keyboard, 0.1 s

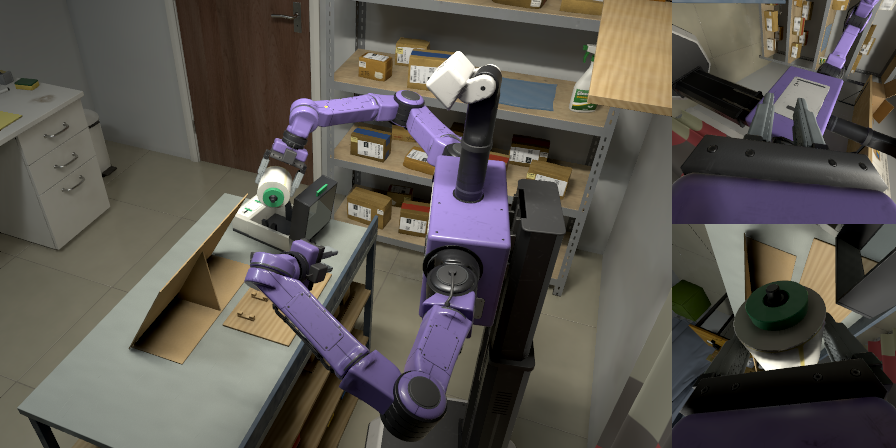R -167 943 1402, -40 85 -35, 91 42 -2, 90. L -17 834 961, 48 47 74, 29 -88 37, 28. Base. Camera 1222, 0 61 79, 100 0 0

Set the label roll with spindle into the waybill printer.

R> f9 w12 e2 l2 x10
